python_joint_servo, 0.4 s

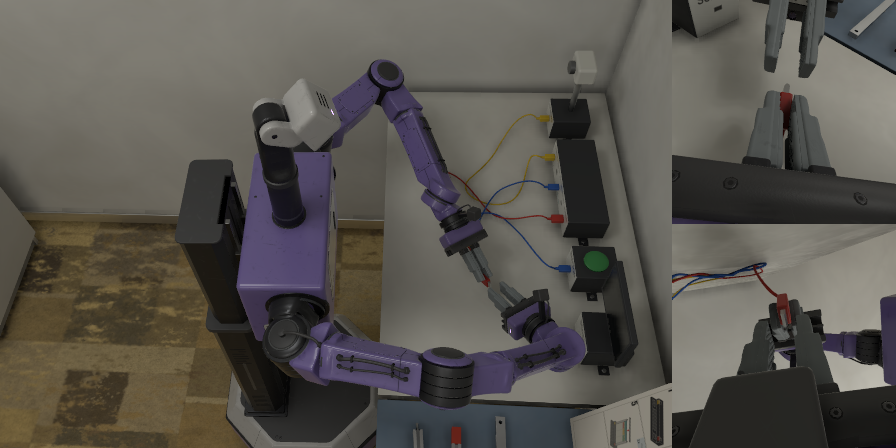R joints 107 20 38 72 48 -92 84, 497 -28 857, -47 81 -34, -86 -50 0, 22. L joints 80 60 79 128 31 18 37, 468 22 848, 46 -79 -41, -87 -50 0, 10. Torso joints 634. Base. Camera 238 -763 2224, -7 56 -83, 100 4 -6
right.servo_j([1.862, 0.351, 0.661, 1.252, 0.830, -1.602, 1.470])
right.gripper.move(0.022)
left.servo_j([1.394, 1.049, 1.375, 2.234, 0.536, 0.307, 0.645])
left.gripper.move(0.010)
torso.move(0.634)
base.move(0.000, 0.000, 0.000)

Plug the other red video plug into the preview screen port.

right.servo_j([1.862, 0.334, 0.660, 1.308, 0.818, -1.512, 1.414])
right.gripper.move(0.014)
left.servo_j([1.394, 1.048, 1.375, 2.234, 0.536, 0.309, 0.644])
left.gripper.move(0.000)
